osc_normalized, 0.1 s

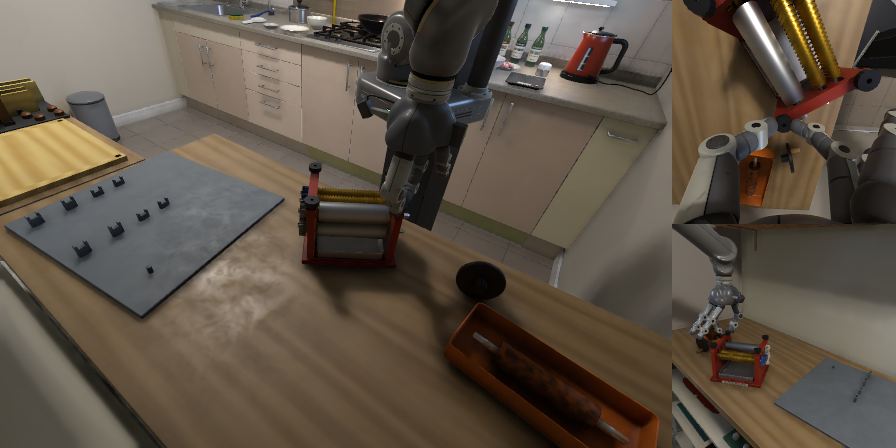R 385 378 162, 0 0 -100, -92 -39 0, 16, tips 0 -21 175, 30 126 156, 0 19 177, -30 123 159. Base. Camera 745 682 480, -45 -62 -65, -84 54 7

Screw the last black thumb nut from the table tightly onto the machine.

[0.000, 0.000, 0.000, 0.000, 0.000, 0.000, 0.98, 0.000, -0.079, 0.041, 0.000, 0.000, 0.000, 0.000, 0.117, 0.083, 0.000, -0.006, 0.003, 0.000, 0.000, 0.000]
